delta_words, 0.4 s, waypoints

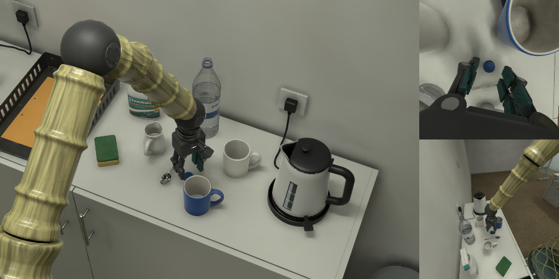R -23 1495 1118, -1 100 -1, -86 -1 -51, 49. Camera 1553, 2 77 63, 100 -3 0

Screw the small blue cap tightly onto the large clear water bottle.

R down 20 away 1 ccw 4
